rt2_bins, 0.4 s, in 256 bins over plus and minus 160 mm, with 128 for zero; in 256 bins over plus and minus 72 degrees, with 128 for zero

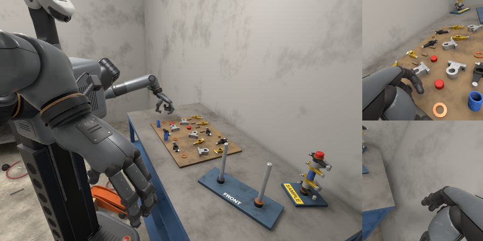R 548 -258 331, 0 0 -100, 100 0 0, 96, tips 17 -13 122, 29 106 123, 6 107 125, -18 107 121. L 157 563 62, 5 -32 -95, -93 -36 7, 24, tips 18 -18 108, 26 -74 109, 6 -44 75, -13 -41 66. Base. Camera 743 -440 586, -38 81 -44, 90 44 3

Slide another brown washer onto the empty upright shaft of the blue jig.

0 128 128 128 128 128 128 0 128 128 128 128 128 128 128 128 128 128 128 128 135 112 101 128 128 128 190 128 128 128 128 128 128 128 128 128 128 128 128 128 128 128
